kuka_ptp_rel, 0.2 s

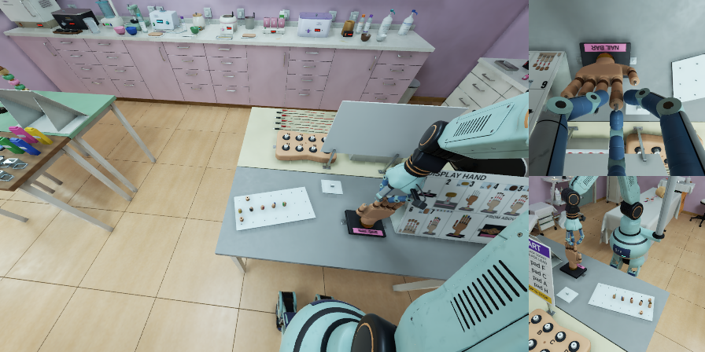R joints 23 12 116 4 45 -85, 377 -165 242, 1 -1 -100, 52 85 0, 22, tips 0 -20 146, 16 9 147, -16 9 147. Torso joints 282. Base. Camera 45 216 763, 59 5 -81, 9 -100 0

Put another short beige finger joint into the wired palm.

GRIP(26.7)
SET_thumb({thumb_x 0.0, thumb_y 1.6, thumb_z -0.1})
SET_middle({middle_x 1.0, middle_y 0.5, middle_z -0.2})
